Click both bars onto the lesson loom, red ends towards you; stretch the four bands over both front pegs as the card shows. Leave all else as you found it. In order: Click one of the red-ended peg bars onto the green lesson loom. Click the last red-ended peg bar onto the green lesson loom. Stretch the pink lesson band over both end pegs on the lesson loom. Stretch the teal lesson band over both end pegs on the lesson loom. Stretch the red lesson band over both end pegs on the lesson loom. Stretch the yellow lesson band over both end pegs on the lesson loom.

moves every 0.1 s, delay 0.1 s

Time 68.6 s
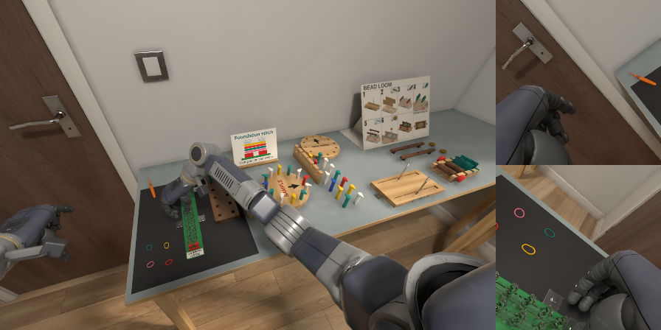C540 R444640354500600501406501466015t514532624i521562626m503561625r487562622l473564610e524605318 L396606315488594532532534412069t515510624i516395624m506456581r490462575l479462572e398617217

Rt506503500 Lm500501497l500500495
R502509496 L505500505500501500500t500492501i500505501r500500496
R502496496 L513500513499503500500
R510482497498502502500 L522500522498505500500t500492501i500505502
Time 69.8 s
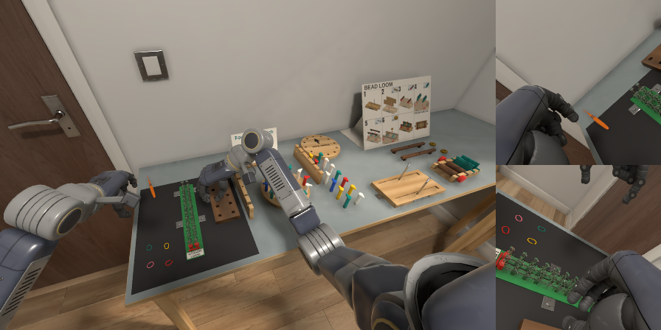C540 R475623356487599499401487490014t516533624i521562626m503561625r487562622l473564610e545616311 L424607342496596527513528405045t516494621i515410625m506457575r490460566l479461560e393607247

R551485504500511505500 L522500520499504500500t500494490i500504492
R551485504500511505500 L515500513500503500500t500494491i500504492e503492515
R550485504500511505500 L507500505500502500500t500493492i500504492
R550484504500511505500 Lt500495496i500505492
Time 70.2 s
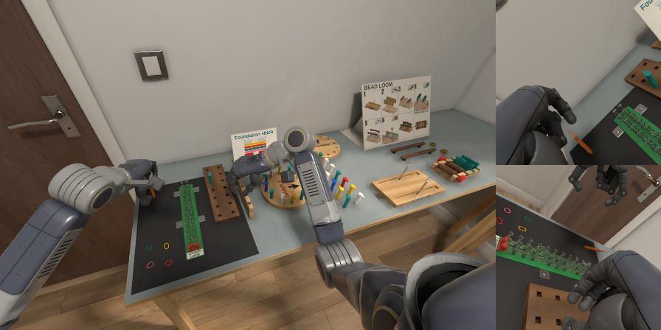C540 R497617359479598502402479507014t515532624i521562626m503562625r487562622l473564610e554621305 L433607351498597526507526404035t516487610i515417616m506457575r490460566l479461560e395603257

R550485503501511505500 Lt501496498i501505495
R548486503501510505500e518501494 Lt501495500i501505498
R545486503501509505500 Li501504499
R540488503501509504500 L500499499t500496500i500505500
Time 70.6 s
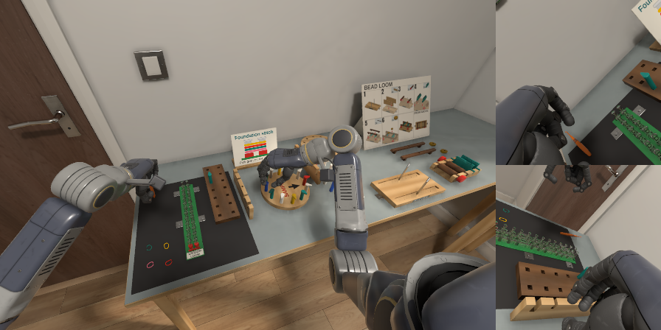C540 R518610362472596507407471523014t515532624i521562626m503562625r487562622l473564610e562622302 L433607352498597526506526404026t517481606i516423608m506457575r490460566l479461560e395602258

R532490502501507503500 Li500505500
R521493501501504502500 Li500505500
R509497500 Li500505500
R501499499500501500500 Lt501499500i501505500
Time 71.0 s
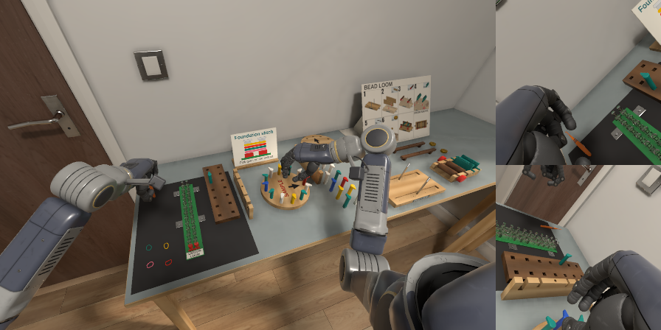C540 R532606363468594512412466532014t515532624i521562626m503562625r487562622l473564610e566622301 L433606352498597526506526404019t516477606i517429608m506457575r490460566l479461560e395602258

Lt501497500i501505500
R500500499 Lt501496500i501505500
R500500499 Lt500496500i500505500
Lt500497500i500505500
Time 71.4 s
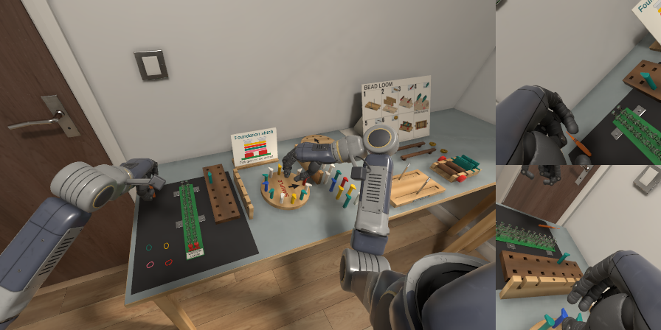C540 R533605363468594512412466532014t515532624i521562626m503562625r487562622l473564610e566622301 L433607352498597526506526404014t517475606i518435608m506457575r490460566l479461560e395602258

R499500499 L499500499t500497500i500505500
Lt500497500i501505500
R499500499 Lt500496500i501505500
Lt500496500i501505500
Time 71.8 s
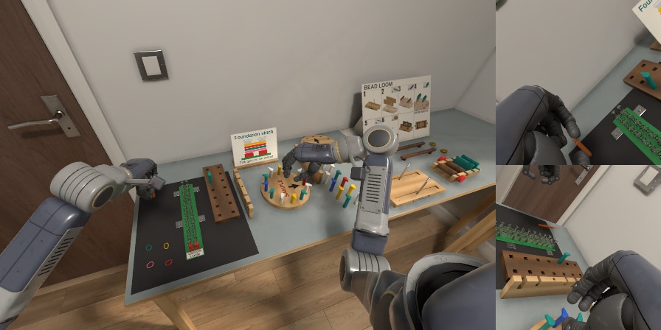C540 R533606363468594512412466532014t515532624i521562626m503562625r487562622l473564610e566622301 L433607352498597526506526404006t517470607i518441608m506457574r490460566l479461560e395602258

Lt500496500i500505500
Lt500496500i500505500
Lt500496500
B496502500
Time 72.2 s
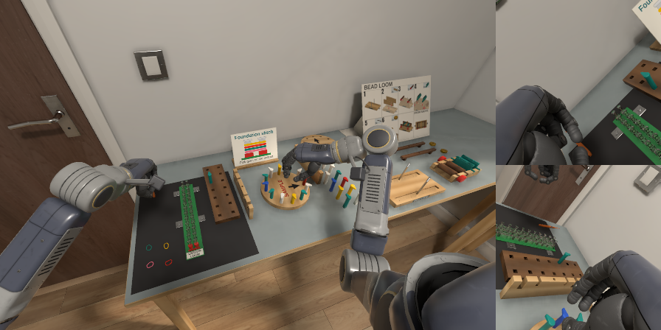C540 R532606363468594512412466532014t515532624i521562626m503562625r487562622l473564610e566622301 L433607352498597526506526404000t517466607i519447609m506457574r490460566l479461560e395602258

Lt500496499i500501499 B487508500
B476516500
Lt500496500 B465522499
Lt500496500 B457527499
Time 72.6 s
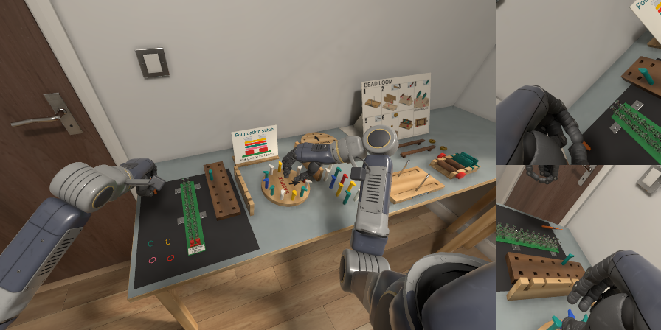C541 R532606362468594511412466533014t515532624i521562626m503562625r487562622l473564610e565622299 L433607351498597525506525403000t517462606i519448608m506457574r490460566l479461560e394602255

Lt500496500 B452531500
Lt501499498i501503498m500500499r500500499l500500499 B449533500
Lt501499498i501504498m500500497r500500497l501500498 B449533499
Ll501500497 B452531499
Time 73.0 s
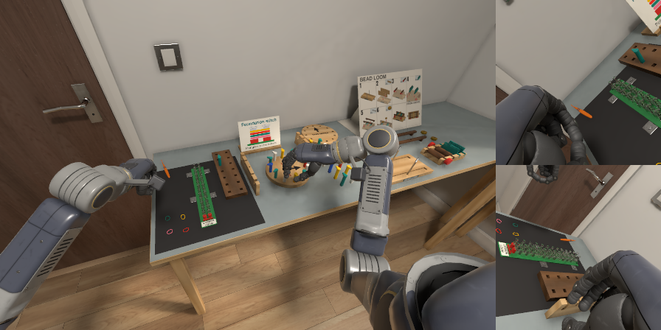C540 R533606363468594512412466532014t515532624i521562626m503562625r487562622l473564610e566622301 L433607351498597526506526404000t517459607i519448608m506457574r490460566l478461559e395602257

Lt500498499m500500497r500500497 B457527500
Lm500500497r500499498l500499498 B464522500
Lr500499498 B474516499
Lm500500498r500499498l500499499 B485510499
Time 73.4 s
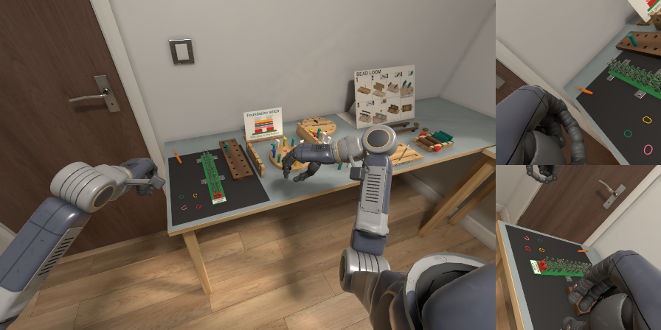C540 R533605364468594512412466532014t515532624i521562626m503562625r487562622l473564610e566622302 L433606352498597526506526404000t518460606i520449608m506457570r490460563l479461556e395602259

hold
Lt500498499i500502499l500500499
hold
hold
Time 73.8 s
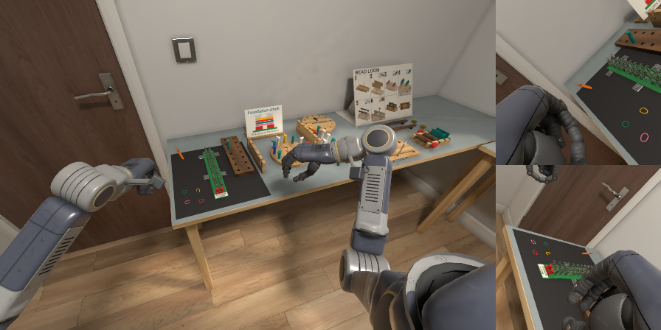C540 R532606364468594512412466532014t515532624i521562626m503562625r487562622l473564610e566622301 L433607352498597526506526404000t517460606i520449608m506457569r490459561l479460555e395602258

hold
Lt500499499
hold
hold
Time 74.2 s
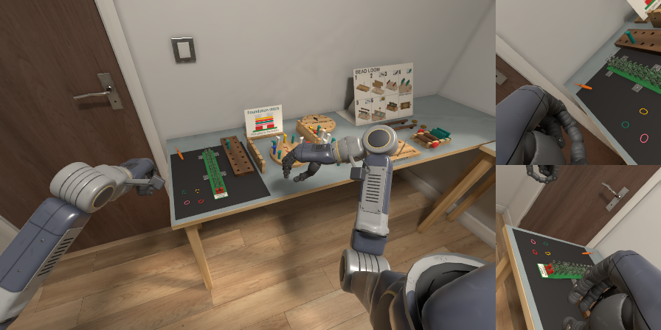C540 R533606363468594512412466532014t515532624i521562626m503561625r487562622l473564610e566622301 L433607352498597526506526404000t517461606i519449608m506457568r490459561l478460555e395602258

hold
hold
L505508503
L510517509
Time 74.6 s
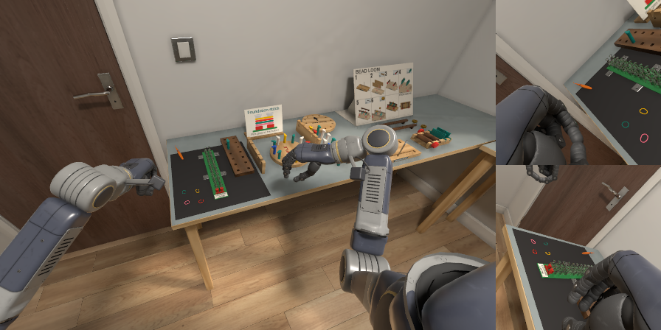C540 R533606363468594512412466532014t515532624i521562626m503562625r487562622l473564610e566622301 L433607352498597526506526404000t517461606i519449608m506457568r490459561l478460555e395602258

L515526514
L517530517
L517532517
L516531516e513508507
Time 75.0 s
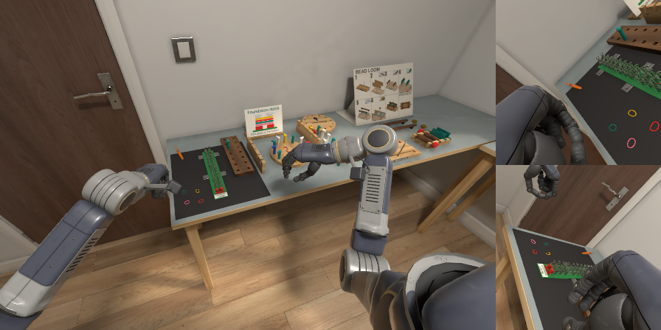C540 R533606363468594512412466532014t515532624i521562626m503562625r487562622l473564610e566622301 L439617358498597525506525403000t517461606i519449608m506457568r490459561l478460555e400606260

L514528513e511506505
L510524509501500500500e509506503
L505519505
L502515501
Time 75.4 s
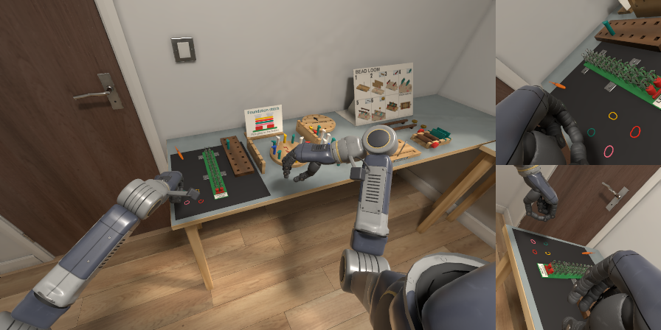C540 R532606363468594512412466532014t515532624i521562626m503562625r487562622l473564610e566622301 L445630364498597526506526404000t517461606i519449608m506457568r490459561l478460555e405609262

L500507499
hold
hold
hold
